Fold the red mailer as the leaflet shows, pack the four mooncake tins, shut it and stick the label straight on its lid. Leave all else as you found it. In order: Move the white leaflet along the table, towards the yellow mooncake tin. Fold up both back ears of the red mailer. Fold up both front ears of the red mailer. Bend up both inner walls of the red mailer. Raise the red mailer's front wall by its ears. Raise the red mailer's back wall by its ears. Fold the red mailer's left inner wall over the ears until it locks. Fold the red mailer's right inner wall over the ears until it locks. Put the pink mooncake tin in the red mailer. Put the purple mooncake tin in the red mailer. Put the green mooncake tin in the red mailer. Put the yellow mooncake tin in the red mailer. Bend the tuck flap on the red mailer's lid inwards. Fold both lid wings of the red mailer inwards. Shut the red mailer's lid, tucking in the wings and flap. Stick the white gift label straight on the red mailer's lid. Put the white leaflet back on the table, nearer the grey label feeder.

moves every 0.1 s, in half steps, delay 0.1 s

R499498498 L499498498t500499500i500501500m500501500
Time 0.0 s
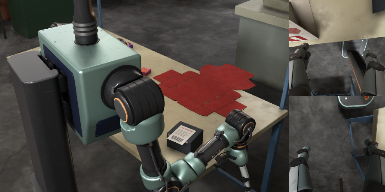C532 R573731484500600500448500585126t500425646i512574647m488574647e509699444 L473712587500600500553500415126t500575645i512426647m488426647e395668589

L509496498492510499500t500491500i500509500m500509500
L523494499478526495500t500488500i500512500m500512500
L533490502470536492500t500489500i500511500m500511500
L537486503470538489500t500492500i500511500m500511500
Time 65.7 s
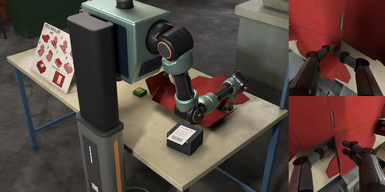C532 R592751636482583553450446568034t500470646i512520646m488521647e543706553 L551754684548585479442549566000t500503641i512492647m488490648e464705644

R494422490506524529500t500508500
R491428489504524536500t500507499
R487444490501520541500 Lt500482490m500527485
R484454490500518547500
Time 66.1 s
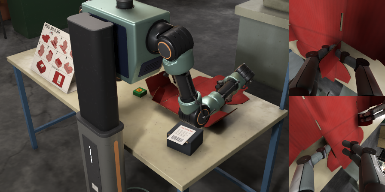C532 R590735634473576559476435572027t500477646i512520646m488521647e546705548 L551754684548585479442549566000t500503641i512492647m488490648e464705644

R481462490497516552500
R478470490495516556500
R478476490495516556500
R477480491495514556500
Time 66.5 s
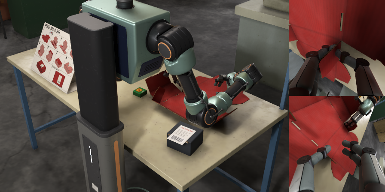C532 R585727631453563562512435575026t500477646i512520646m488521647e553704544 L551754684548585479442549566000t500503641i512492647m488490648e464705644

R475486492495514556500
R475494492495516556500
R472504492495516556500
R471510493496514555500
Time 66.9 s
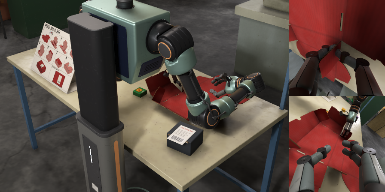C532 R580725630438542567546451574026t500477646i512520646m488521647e555703541 L551754684548585479442549566000t500503641i512492647m488490648e464705644

R469516494496514555500
R469516494495516556500
R469516494495516556500
R475512495496512545500
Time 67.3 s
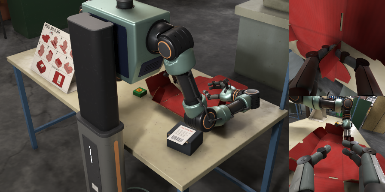C532 R573727629434516573570478568026t500477646i512520646m488521647e551704538 L551754684548585479442549566000t500503641i512492647m488490648e464705644

R486508499498506523500
hold
R500498500500500500500
hold
hold
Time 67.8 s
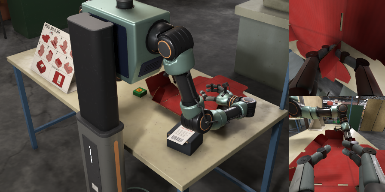C532 R571728628435507576575490565026t500477646i512520646m488521647e548705538 L551754684548585479442549566000t500503641i512492647m488490648e464705644

hold
Lt500482491m500528485
R501502502
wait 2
R500500500
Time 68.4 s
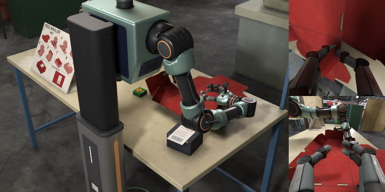C532 R571729629435507576575490565026t500477646i512520646m488521647e548705538 L551754684548585479442549566000t500503642i512492647m488490648e464705644

hold
Rt500499500i500503501m500502500 Lt500484492i500522488m500526486
R507498502502492490500 L496512495t500493497i500511496m500512495
R514494504505482478500i500502500m500502500 L496508495t500501500i500499500m500499500
R521492506504476468500 L497502497t500502500i500499500m500498500
R521492506503476466500 L499496498497500503500t500503500i500498499m500498499
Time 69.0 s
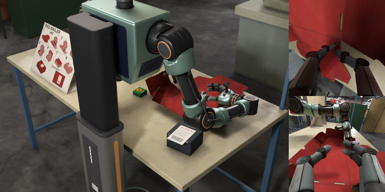C532 R572729629432509573572485568029t500476646i512523647m488522647e551704541 L551754684548585479442548566000t500504642i512492648m488489648e464705644

R521490506505474465500 L498490501494502508500t500504500i500497499m500497499
R521490506505472462500 L498484501489504512500t500512502i500490499m500491499
R524490506507470458500 L500484503484504516500t500514503m500493500
R525492508507468458500 L501484504481504521500t500509503i500494500m500496500
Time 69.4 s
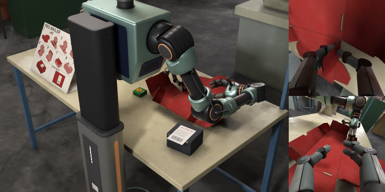C532 R578727630424529558548465580029t500476646i512523646m488523647e559701549 L551753684543587474441548564007t500510642i512487647m488484647e466704647

R526496509507468458500 L502484506481504521500t500504502i500498500
R527502511507468458500 L501484504481506518500t500501501m500501499
R526508512507468455500 L500484503480506519500
R524512514507468455500 L498484504483504520500
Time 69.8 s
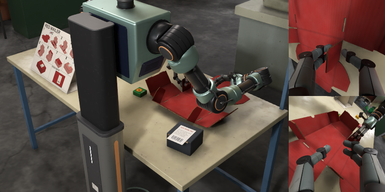C532 R584728632424550541513450586029t500476646i512523646m488523647e565695559 L551750685528587460436548559022t500519645i512481647m488481647e475699655

R526514515507468455500 L500484503483504520500
R526516515505468456500 L500486503481504518500
R526516515505468456500 L503486503481504518500
R526516515505470456500 L501486504484504518500t500501500
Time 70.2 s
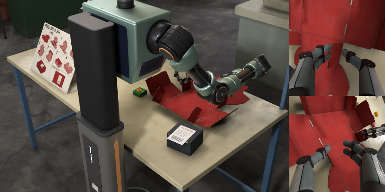C532 R590732635436572527476448582029t500476646i512523646m488523647e566692568 L551747685514584448430546555021t500520645i512481647m488481646e484691663

R518510509506478469500 L498488501489504512500
R507502502 L499492498494502505500
hold
L497498497
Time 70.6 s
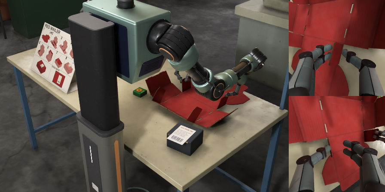C532 R595734637449584520452453574029t500476646i512523646m488523647e564691573 L551745686505580440427544553022t500520645i512481647m488481646e490684668

hold
hold
hold
L498500501
hold
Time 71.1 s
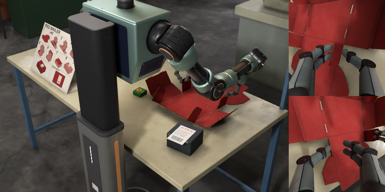C532 R595735637449584521452453574029t500476646i512523646m488523647e564691573 L551745686505580440427544553022t500520645i512481647m488481646e490684668

hold
hold
R498522501494500505500t500505500i500496500m500495500 L499498496t500495500i500506500m500504500
R498544501488500510500 L499498493
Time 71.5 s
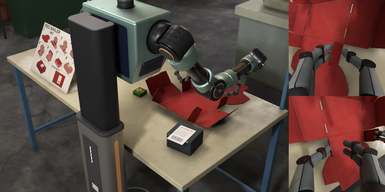C532 R595735637449584521452453574029t500476646i512523646m488523647e564691573 L551745686505580440427544553022t500520645i512481647m488481646e490683669

R497546503487500513500t500505500i500496500m500495500 Lt500495500i500506500m500504500
R495536504492500509500t500505500i500496500m500495500 L500500497502498499500t500495500i500506500m500505500
R493524504494500505500t500505500i500496500m500495500 Lt500495500i500506500
R494512502t500505500i500496500m500495500 Lt500495500i500506500m500505500
